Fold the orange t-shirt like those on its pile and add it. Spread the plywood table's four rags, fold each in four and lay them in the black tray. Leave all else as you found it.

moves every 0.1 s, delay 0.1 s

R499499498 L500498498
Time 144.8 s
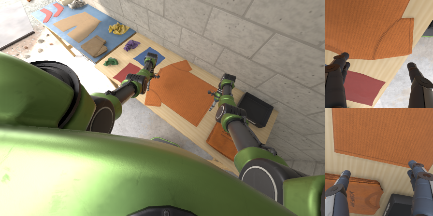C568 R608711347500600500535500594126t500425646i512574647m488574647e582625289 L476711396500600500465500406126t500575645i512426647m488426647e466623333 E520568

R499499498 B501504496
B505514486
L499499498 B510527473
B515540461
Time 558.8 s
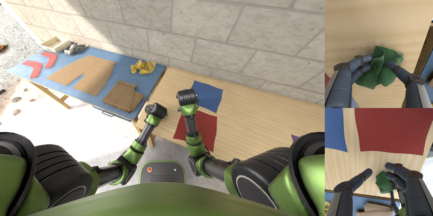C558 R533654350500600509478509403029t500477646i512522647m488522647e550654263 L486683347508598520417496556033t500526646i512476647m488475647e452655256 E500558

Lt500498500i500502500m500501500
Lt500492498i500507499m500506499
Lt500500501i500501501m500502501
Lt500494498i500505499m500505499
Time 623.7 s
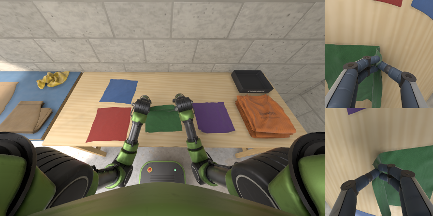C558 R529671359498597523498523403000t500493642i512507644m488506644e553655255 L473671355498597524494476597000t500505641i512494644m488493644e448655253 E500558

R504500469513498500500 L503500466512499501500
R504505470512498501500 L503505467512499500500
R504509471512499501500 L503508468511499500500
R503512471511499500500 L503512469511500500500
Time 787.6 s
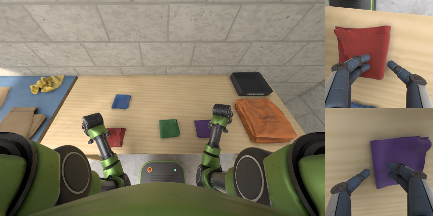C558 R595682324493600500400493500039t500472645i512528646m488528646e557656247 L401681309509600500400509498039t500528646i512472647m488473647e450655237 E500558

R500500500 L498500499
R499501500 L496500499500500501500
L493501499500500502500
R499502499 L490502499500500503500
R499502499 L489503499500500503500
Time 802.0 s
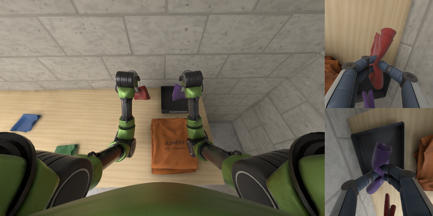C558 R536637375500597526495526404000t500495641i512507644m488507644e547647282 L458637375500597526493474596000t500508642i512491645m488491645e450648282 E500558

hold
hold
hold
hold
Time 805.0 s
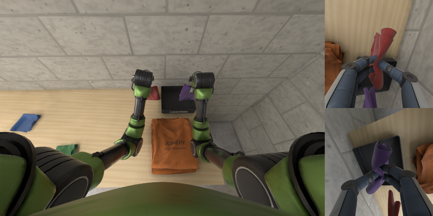C558 R553637372500597526482525405000t500495641i512507644m488507644e554648280 L482635373499597524494476597000t500508642i512491645m488491645e461645285 E500558

R529499494500508502500 L544498495499501500500
R529499494500508502500 L544499495499501500500
R528499494500507502500 L545499495498501500500
R528499494500506501500 L544499494498501500500
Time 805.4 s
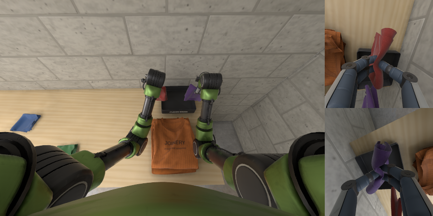C558 R561636371500597526474525407000t500495641i512507644m488507644e556649280 L494635372499597523495477597000t500508642i512491645m488491645e466644286 E500558

R527499494500506501500 L544499494498501500500
R526500494500506501500 L544500494498501500500
R526500493500506501500 L544501494498501500500
R525500494500505501500 L544501494498501499500
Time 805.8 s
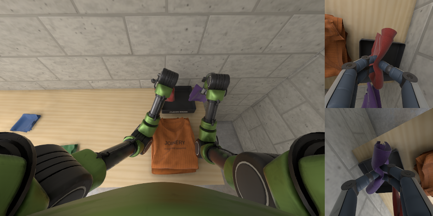C558 R570637369500597526468524408000t500495641i512507644m488507644e558649279 L509635371499598521496479598000t500508642i512491645m488491645e473641287 E500558

R525499494500505501500 L543501494498501500500
R524499494500505501500 L543501493498501500500
R524499494500506502500 L543502493497501500500
R524499494500506502500 L542504493497502499500
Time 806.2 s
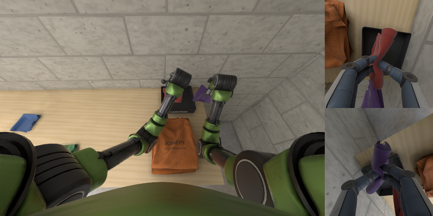C558 R578637367500597526463524410000t500495641i512507644m488507644e561649278 L522636369499598518497482598000t500508642i512491645m488491645e480638288 E500558

R522499494500507502500 L535509492494502499500
R519499494500507501500 L526516492492502500500
R513499495 L516526492489501500500
R507499497 L507533494489500499500
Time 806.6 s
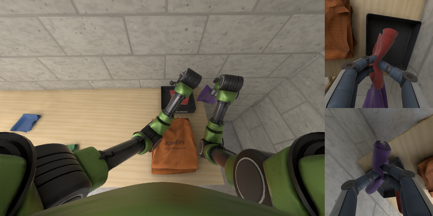C558 R585637366499597526456523413000t500495641i512507644m488507644e563649278 L533640367500599512498488599000t500507642i512491645m488491645e485634289 E500558

R503499498500501500500 L502533496490500499500
L499528498493500499500t500484492
L499518498
L499509498498500500500
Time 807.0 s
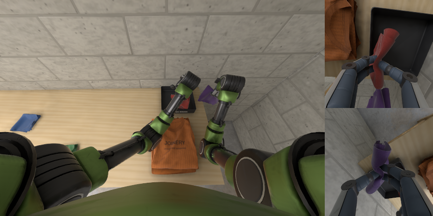C558 R586637365500597526454523414000t500495641i512507644m488507644e564649278 L535649365500600501498499600000t500507641i512491645m488491645e485634289 E500558

hold
L499500499
hold
hold
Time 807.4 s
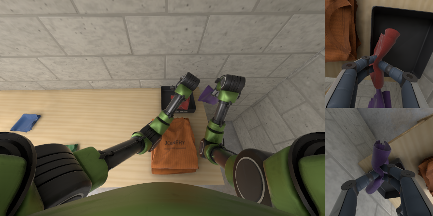C558 R586637365500597526454523414000t500495641i512507644m488507644e564649278 L535651365500600500498500600000t500507642i512491645m488491645e484635289 E500558

hold
hold
R498499498 L498498499
hold
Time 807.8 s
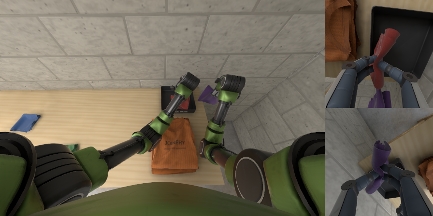C558 R586637365500597526454523414000t500495641i512507644m488507644e564649278 L535651365500600500498500600000t500507642i512491645m488491645e484635289 E500558

hold
R498498499
hold
hold
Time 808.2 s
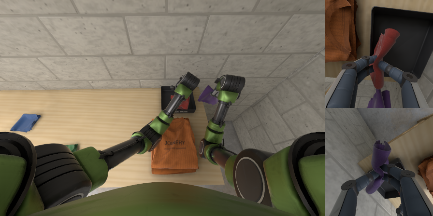C558 R586637365500597526454523414000t500495641i512507644m488507644e564649278 L534651365500600500498500600000t500507642i512491645m488491645e484635290 E500558

hold
R499499499
hold
hold
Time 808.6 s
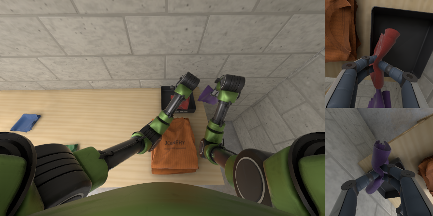C558 R586637365500597526454523414000t500495641i512507644m488507644e564649278 L534651365500600500498500600000t500507642i512491645m488491645e484635289 E500558

L499502501499500500500
L499505503
L499509506497500500500
L499512508497500500500
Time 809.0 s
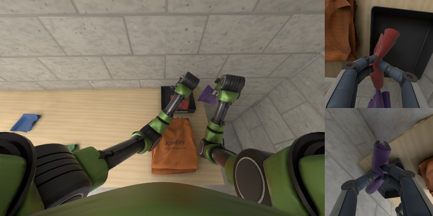C558 R586637365500597526454523414000t500495641i512507644m488507644e564649278 L534652366500600499498501600000t500507641i512491645m488491645e484634290 E500558

L499514511496500500500
L498514512497500500500
L498514513497500499500
L498513514
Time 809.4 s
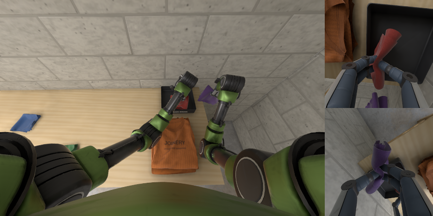C558 R586637365500597526454523414000t500495641i512507644m488507644e564649278 L534656369500600495498505600000t500507641i512491645m488491645e484633292 E500558

L499513515
L499513515499500500500
L498513514
L499513514
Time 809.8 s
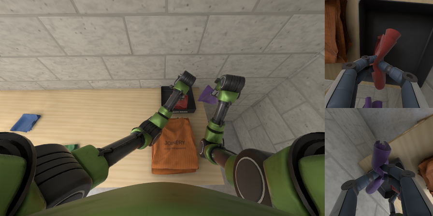C558 R586637365500597526454523414000t500495641i512507644m488507644e564649278 L534661375500600493498507600000t500507641i512491645m488491645e484630296 E500558

L499512514
L499513514
L498513514
L498513514
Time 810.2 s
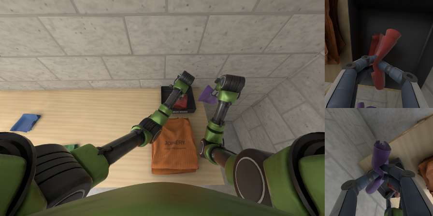C558 R586637365500597526454523414000t500495641i512507644m488507644e564649278 L534665379500600493498507600000t500507641i512491645m488491645e484629297 E500558

L499511512
L499509509
hold
L499502502
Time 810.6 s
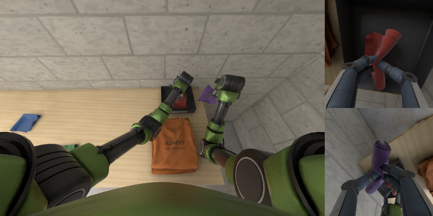C558 R586637365500597526454523414000t500495641i512507644m488507644e564649278 L534669383500600493498507600000t500507641i512491645m488491645e485627300 E500558

hold
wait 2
L499501501
L499503504501500500500
L499507507
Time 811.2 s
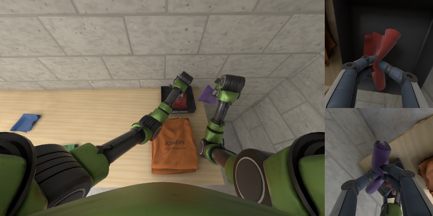C558 R586637365500597526454523414000t500495641i512507644m488507644e564649278 L534670384500600493498507600000t500507641i512491645m488491645e485627300 E500558

L499510510502500500500
L498512512
L498513513502500500500
L498513513502500500500
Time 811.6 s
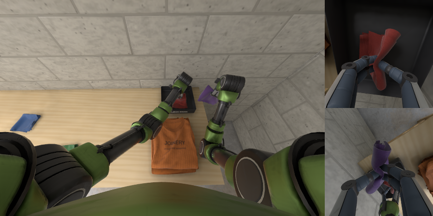C558 R586637365500597526454523414000t500495641i512507644m488507644e564649278 L534672387500600494498506600000t500507641i512491645m488491645e485625301 E500558

L499513512
L499513512502500500500
L499514511502500500500
L498515511503500500500
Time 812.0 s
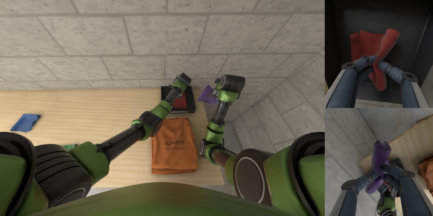C558 R586637365500597526454523414000t500495641i512507644m488507644e564649278 L534677391500600496498504600000t500507641i512491645m488491645e486623304 E500558

L499514511
L499515511503500499500
L499514511
L498512509
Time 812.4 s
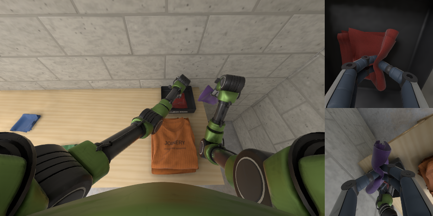C558 R586637365500597526454523414000t500495641i512507644m488507644e564649278 L534682395500600498498502600000t500507641i512491645m488491645e486620306 E500558

L499509507
L498506503501500500500
hold
hold
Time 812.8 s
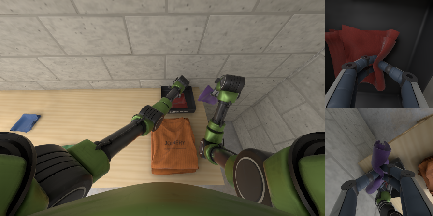C558 R586637365500597526454523414000t500495641i512507644m488507644e564649278 L534685398500600499498501600000t500507641i512491645m488491645e487617308 E500558

hold
L499500499
L499499499m500515493
L499497499t500486493i500514494m500514494
L499497498t500488495i500511495m500512495
L499497498t500492497i500508497m500509497
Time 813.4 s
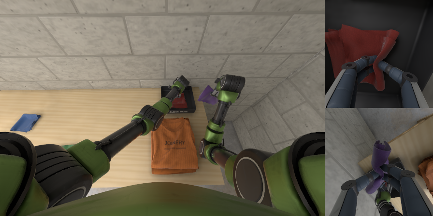C558 R586637365500597526454523414000t500495641i512507644m488507644e564649278 L534685398500600500498500600000t500507641i512491645m488491645e487617309 E500558

L499497497t500494498i500507497m500508497
L499497496t500497499i500504498m500505498
L499498495t500505502i500498500m500498500
L499498495t500509503i500493501m500493501
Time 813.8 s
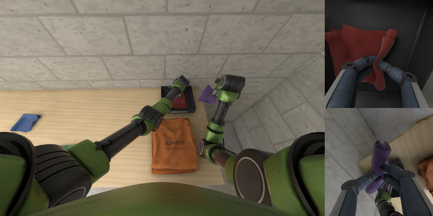C558 R586637365500597526454523414000t500495641i512507644m488507644e564649278 L534685397500600500498500600000t500508642i512490645m488491645e487618308 E500558

L499498495t500511503i500492502m500491501
L499499495t500509502i500492501m500492501
L499499495i500495501m500495501
L499499495t500504500i500496500m500496500
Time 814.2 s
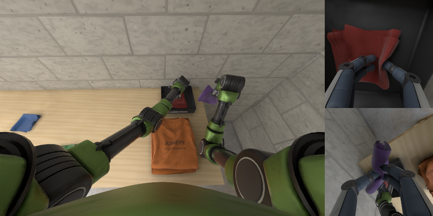C558 R586637365500597526454523414000t500495641i512507644m488507644e564649278 L534684396500600500498500600019t500519645i512483646m488483646e486619307 E500558

L499499495t500504500i500496500m500496500
L499499494m500496500
L499499494t500504500i500496500m500496500
L499499495m500497500
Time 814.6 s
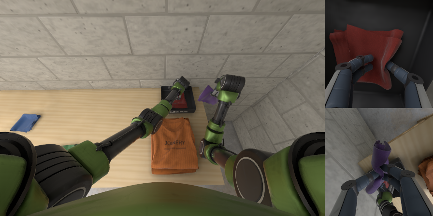C558 R586637365500597526454523414000t500495641i512507644m488507644e564649278 L534684395500600500498500600028t500523645i512478646m488478647e486621305 E500558

L499500495t500503500i500497500m500497500
L499500495
hold
L499499497
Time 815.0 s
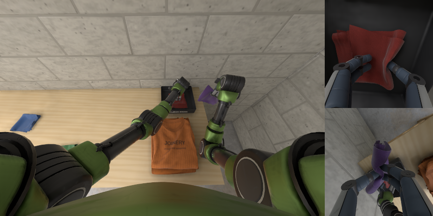C558 R586637365500597526454523414000t500495641i512507644m488507644e564649278 L534685394500600500498500600033t500526646i512476647m488476647e486622305 E500558

hold
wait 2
L499497501t500501500i500499500m500499500
L499495504t500503500i500496500m500496500
L499490505
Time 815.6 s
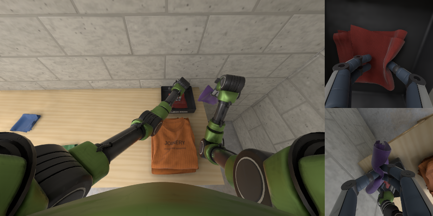C558 R586637365500597526454523414000t500495641i512507644m488507644e564649278 L534685393500600500498500600035t500527646i512475647m488475647e486622304 E500558

L499486504t500503500i500496500m500496500
L500483500t500502500
L502482496t500503500i500497500m500497500
L503485490i500498500m500498500
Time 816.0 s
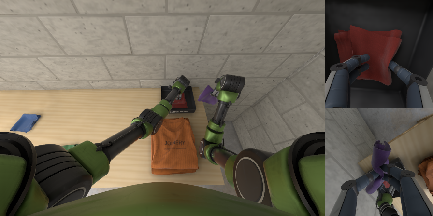C558 R586637365500597526454523414000t500495641i512507644m488507644e564649278 L534681395500600500498500600042t500530646i512471647m488471647e486621305 E500558

L504490485501500500500t500502500i500498500m500498500
L503494482502500500500
L503497480t500502500
L502499479502500500500i500499500m500499500
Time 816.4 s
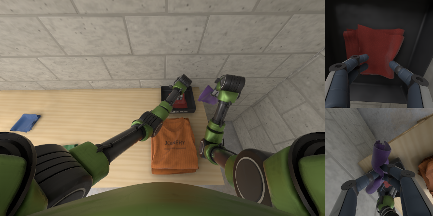C558 R586637365500597526454523414000t500495641i512507644m488507644e564649278 L535678391500600501498499600047t500532646i512469647m488469647e485625301 E500558

L502501479i500498500m500498500
L502502479502500500500t500501500
L502503479t500502500i500498500m500498500
L502505481
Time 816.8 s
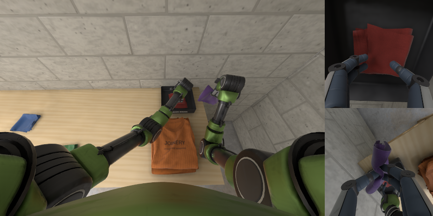C558 R586637365500597526454523414000t500495641i512507644m488507644e564649278 L536678386500600503498497600049t500534646i512467647m488467647e485629297 E500558

L501509483
L501513487
L500516491
L500515495
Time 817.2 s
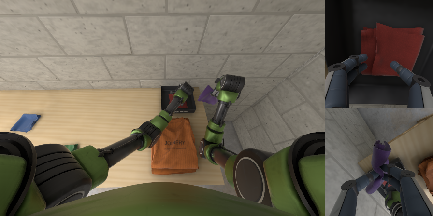C558 R586637365500597526454523414000t500495641i512507644m488507644e564649278 L537681380500600503498497600052t500535646i512466647m488466647e484633293 E500558

L499512497
L499508498
hold
hold
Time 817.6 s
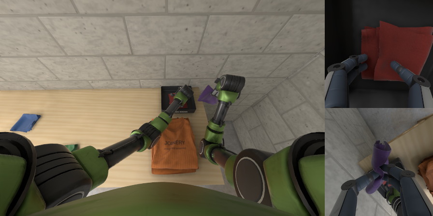C558 R586637365500597526454523414000t500495641i512507644m488507644e564649278 L537685379500600503498497600052t500535646i512466647m488466647e483633292 E500558

hold
hold
L499500500
L499501500
L499502500
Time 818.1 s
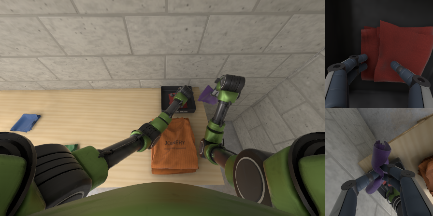C558 R586637365500597526454523414000t500495641i512507644m488507644e564649278 L537686379500600503498497600052t500535646i512466647m488466647e483633292 E500558

L499503500
hold
hold
hold
L499501499499500500500
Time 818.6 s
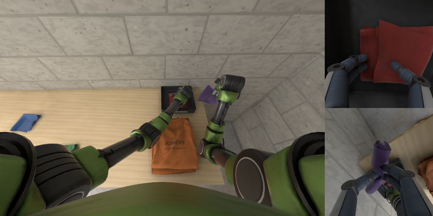C558 R586637365500597526454523414000t500495641i512507644m488507644e564649278 L537686380500600503498497600052t500535646i512466647m488466647e483633293 E500558

L499501499498500500500t500499500m500501500
Lt500495499i500504499m500504499
L499501498t500489498i500508499m500508499
L499501497499500500500t500482496i500514498m500514498
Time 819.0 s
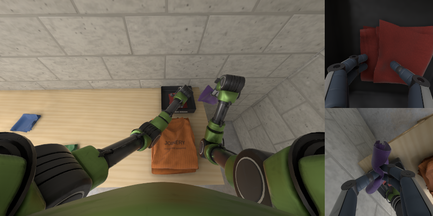C558 R586637365500597526454523414000t500495641i512507644m488507644e564649278 L537687380500600501498499600048t500533645i512468646m488468646e484633293 E500558

Lt500481495i500515497m500515497
L499500497t500488497i500511498m500511498
L499499497t500496499
L499499497t500503502i500499501m500499501
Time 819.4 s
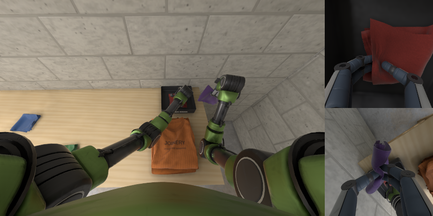C558 R586637365500597526454523414000t500495641i512507644m488507644e564649278 L537687379500600501498499600014t500514641i512483644m488483644e484633293 E500558

L499499497t500510503i500494502m500494502
L499499496t500513504i500490503m500490503
hold
Lt500506502i500493502m500493502
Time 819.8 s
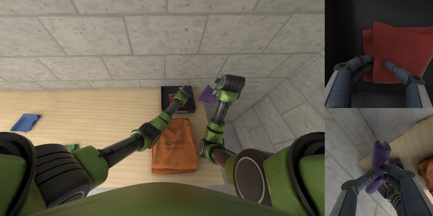C558 R586637365500597526454523414000t500495641i512507644m488507644e564649278 L537687378500600501498499600030t500524644i512477646m488477646e483633293 E500558

Li500494501m500494501
Li500496501
hold
L499501498
Lm500498501
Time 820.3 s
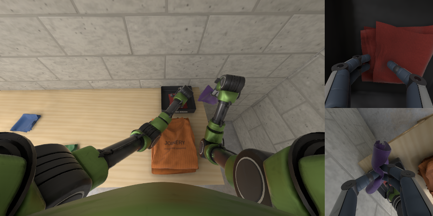C558 R586637365500597526454523414000t500495641i512507644m488507644e564649278 L537686378500600501498499600038t500528646i512473647m488472647e483633292 E500558

hold
Lm500499501
L499501498
hold
Lm500499500
Lt500499500i500499500m500501500
L499501498i500501500
hold
L499501497t500494498i500505499m500505499
L499501496t500487496i500510497m500510497
Lt500480493i500515496m500516496
L499500496t500481493i500515496m500516496
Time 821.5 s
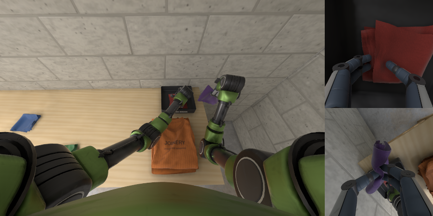C558 R586637365500597526454523414000t500495641i512507644m488507644e564649278 L537687377500600501498499600028t500522644i512477646m488477646e483634292 E500558

Lt500489496m500510497
L499499496t500497500i500505499m500505499
Lt500503503i500499501m500499501
L499499496t500509505i500495503m500494503
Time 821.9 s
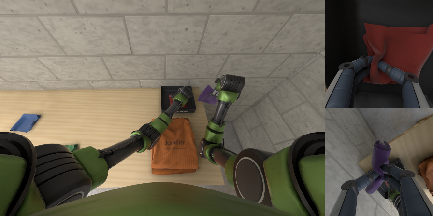C558 R586637365500597526454523414000t500495641i512507644m488507644e564649278 L537687376500600501498499600000t500507639i512489643m488490643e483634291 E500558

Lt500513506i500492504m500491504
L499499497t500512504i500492503m500492503
Lt500510503m500494502
Lt500508502i500496501m500496501
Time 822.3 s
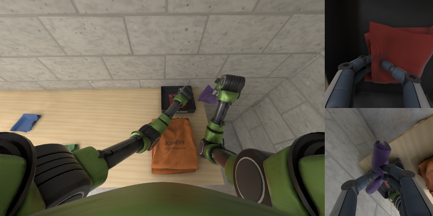C558 R586637365500597526454523414000t500495641i512507644m488507644e564649278 L537687376500600501498499600016t500517644i512483646m488483646e483635291 E500558

L499501498t500507502i500497501m500496501
Lt500505502m500498501
Li500499500
Lt500503501i500501500
Lt500502501
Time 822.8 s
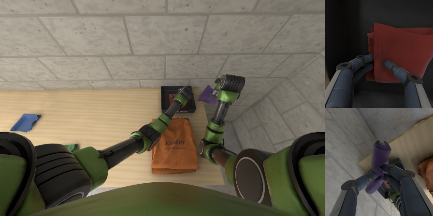C558 R586637366500597526454523414000t500495641i512507644m488507644e564649278 L537686376500600501498499600025t500522646i512480647m488480647e483635291 E500558

hold
Lt500501501
Lt500501500
Lt500501500m500500499
L499502498t500501500m500501499
Lt500501500
Lt500499500
L499500499t500499500
L499497499
L499491499t500501500i500499500m500499500
L498484499
